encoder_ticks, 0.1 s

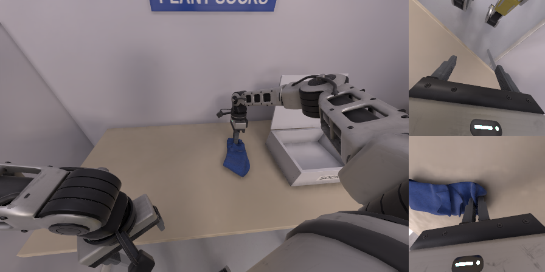R joints 88 46 -118 57 -68 74 -59, 497 -392 870, -17 7 -98, 89 -42 -19, 7. L joints 101 24 -110 136 86 -72 122, 248 62 956, 0 0 -100, -19 98 0, 89. Torso joints 454. Base. Head -26 41. Camera 116 -36 1335, 68 -33 -66, -43 -90 0
3054,2570,701,2697,1272,2893,1378,7,3193,2319,802,3593,3025,1225,3432,89,454,0,0,2048,1755,2517

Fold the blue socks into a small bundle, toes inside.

3138,2642,673,2881,1196,2865,1528,7,3193,2320,802,3593,3025,1225,3431,89,454,0,0,2048,1756,2516
